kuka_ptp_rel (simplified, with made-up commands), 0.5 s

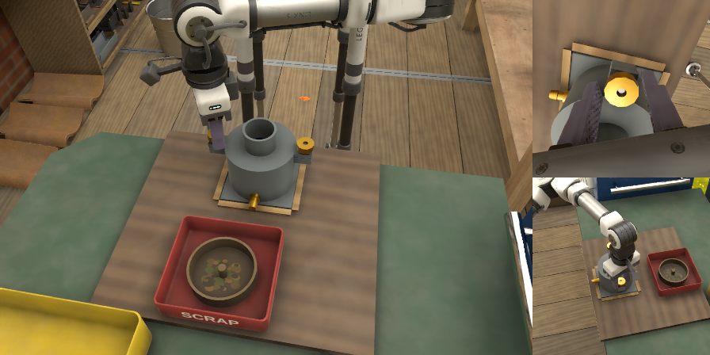R joints -41 110 78 111 67 93 -3, 653 -139 124, 0 0 -100, -94 -35 0, 39. Torso joints 501. Camera 1198 7 665, -64 -7 -77, -7 100 -3

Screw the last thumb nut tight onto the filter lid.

PTP_REL {A1 0.01, A2 -0.15, A3 -0.40, A4 0.01, A5 0.11, A6 0.49, A7 -58.12}
SET_torso({t1 -1.6})
